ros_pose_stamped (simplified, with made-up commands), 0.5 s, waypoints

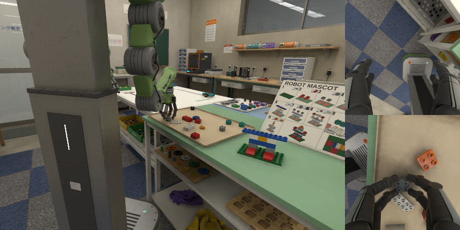R 376 -196 26, 0 0 -100, 90 -44 0, 18, tips 18 -17 146, 18 17 147, -18 19 146, -18 -17 146. L 397 230 156, 0 0 -100, 0 -100 0, 126, tips 18 74 147, 18 -74 147, -18 -74 147, -18 74 147. Base. Camera -630 -495 369, 92 25 -30, 27 -96 1
right_pose: {position: {x: 0.3763, y: -0.1959, z: 0.0256}, orientation: {x: 0.848, y: 0.530, z: 0.000, w: 0.000}}
right_gripper: {position: 0.0176}
right_thumb: {thumb_x: 0.0183, thumb_y: -0.0170, thumb_z: 0.1464}
right_index: {index_x: 0.0184, index_y: 0.0166, index_z: 0.1468}
right_middle: {middle_x: -0.0184, middle_y: 0.0191, middle_z: 0.1462}
right_ring: {ring_x: -0.0184, ring_y: -0.0167, ring_z: 0.1464}
left_pose: {position: {x: 0.3968, y: 0.2304, z: 0.1563}, orientation: {x: -1.000, y: 0.000, z: 0.000, w: 0.000}}
left_gripper: {position: 0.1261}
left_thumb: {thumb_x: 0.0184, thumb_y: 0.0740, thumb_z: 0.1466}
left_index: {index_x: 0.0184, index_y: -0.0741, index_z: 0.1465}
left_middle: {middle_x: -0.0184, middle_y: -0.0741, middle_z: 0.1465}
left_ring: {ring_x: -0.0184, ring_y: 0.0741, ring_z: 0.1465}
base: {forward: 0.0000, left: 0.0000, turn_left: 0.000}

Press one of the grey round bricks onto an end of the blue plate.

right_pose: {position: {x: 0.3756, y: -0.1959, z: 0.0248}, orientation: {x: 0.848, y: 0.529, z: 0.000, w: 0.000}}
right_gripper: {position: 0.0057}
right_thumb: {thumb_x: 0.0183, thumb_y: -0.0085, thumb_z: 0.1465}
right_index: {index_x: 0.0184, index_y: 0.0133, index_z: 0.1461}
right_middle: {middle_x: -0.0184, middle_y: 0.0117, middle_z: 0.1462}
right_ring: {ring_x: -0.0184, ring_y: -0.0146, ring_z: 0.1464}
left_pose: {position: {x: 0.3962, y: 0.2299, z: 0.1561}, orientation: {x: -1.000, y: 0.000, z: 0.000, w: 0.001}}
base: {forward: -0.0001, left: 0.0000, turn_left: -0.001}
